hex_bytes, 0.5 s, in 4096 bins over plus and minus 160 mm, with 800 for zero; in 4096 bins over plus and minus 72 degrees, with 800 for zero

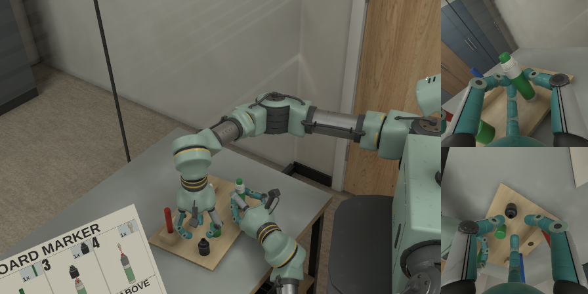R -98 912 852, -1 100 0, -87 -1 50, 40, tips 0 -28 146, 24 14 146, -24 14 147. L -1 929 983, -44 3 90, 90 0 44, 17, tips 0 26 146, 7 -10 141, -6 -10 141. Base. Camera 995, -3 61 79, 100 5 0

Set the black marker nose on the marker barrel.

8137BF851800800800B81800800800800800800800800800800800800800800800FBB800800800800800800800800800800800800
